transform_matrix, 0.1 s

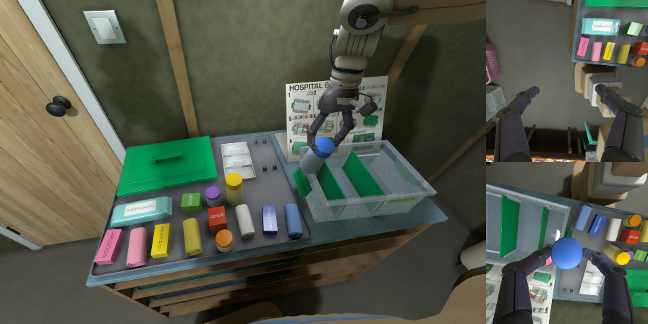R 399 -344 262, -14 5 -99, 0 100 5, 45, tips 0 -31 146, 0 30 146. L 368 350 384, 0 0 -100, 0 -100 0, 91, tips 0 54 146, 0 -53 147. Base. Head -18 46. Camera 97 -25 598, 66 -21 -72, -31 -95 0
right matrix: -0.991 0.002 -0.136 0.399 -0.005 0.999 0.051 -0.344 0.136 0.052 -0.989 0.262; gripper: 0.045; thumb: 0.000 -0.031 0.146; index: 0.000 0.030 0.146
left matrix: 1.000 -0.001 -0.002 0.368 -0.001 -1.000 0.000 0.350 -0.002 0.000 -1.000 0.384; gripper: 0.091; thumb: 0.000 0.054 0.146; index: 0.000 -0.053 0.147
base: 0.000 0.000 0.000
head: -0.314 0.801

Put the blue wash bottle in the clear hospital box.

right matrix: -0.910 0.380 -0.168 0.381 0.350 0.918 0.184 -0.360 0.224 0.109 -0.968 0.262; gripper: 0.030; thumb: 0.000 -0.020 0.143; index: 0.000 0.013 0.142
left matrix: 1.000 -0.001 -0.002 0.368 -0.001 -1.000 0.001 0.350 -0.002 -0.001 -1.000 0.384; gripper: 0.092; thumb: 0.000 0.055 0.146; index: 0.000 -0.054 0.147
